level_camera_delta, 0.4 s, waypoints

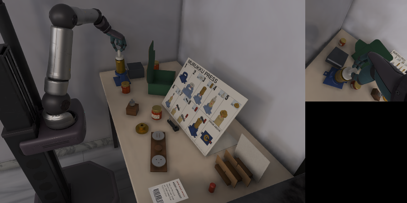R -206 504 1231, 0 100 0, 98 0 22, 13, tips 15 33 124, 24 61 125, 7 61 125, -10 42 56, -22 41 51. Base. Camera 731, 0 59 81, 100 -1 0

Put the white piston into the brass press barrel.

R500534500500500500487t501509497i499495498m500495498r500499500l500500500 B500500500
